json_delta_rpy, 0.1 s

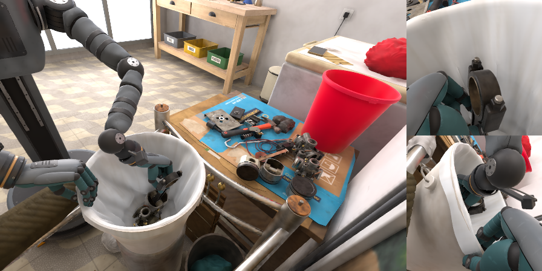R 510 5 656, 38 15 -91, 12 97 21, 0, tips 16 37 125, 22 52 126, 4 50 125, -13 49 122, -28 50 109. L 554 197 558, 37 -8 -93, -3 -100 7, 4, tips 16 -32 124, 16 -57 125, 7 -45 63, -10 -43 56, -22 -41 51. Camera 847 -25 1085, -47 61 -64, 72 68 12

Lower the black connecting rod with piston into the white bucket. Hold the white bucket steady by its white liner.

{"left": {"grip": 0.00}}
